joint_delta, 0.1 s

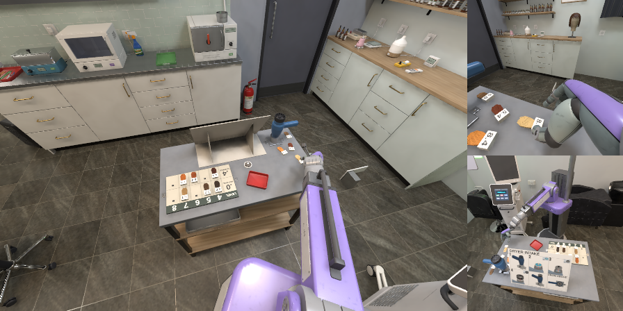R joints -3 77 48 -25 -30 84, 740 24 78, 48 37 -79, 62 -79 1, 23, tips 15 19 122, 15 77 123, 6 37 87, -9 31 78, -18 32 70. Torso joints 663. Base. Head 20 50. Camera 28 198 818, 60 22 -77, 34 -94 0

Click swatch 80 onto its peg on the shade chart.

R523493495622523334501t500499500i500501500r500500499l500500500 B500500500
